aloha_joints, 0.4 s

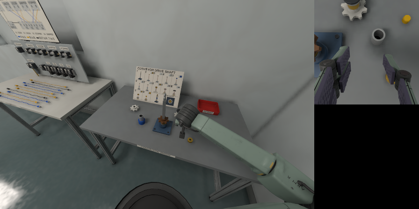R joints 96 89 -83 140 -115 81 -114, 631 -188 115, 51 -20 -83, -36 -93 0, 52. Torso joints 606. Base. Camera 240 -6 605, 76 -5 -64, -7 -100 0
[1.676, 1.552, -1.443, 2.438, -2.014, 1.421, -1.993, 0.43, 0.606, 0.000, 0.000, 0.000]

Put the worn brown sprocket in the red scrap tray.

[1.417, 1.637, -1.374, 2.467, -1.945, 1.552, -1.721, 0.79, 0.605, 0.000, 0.000, 0.000]
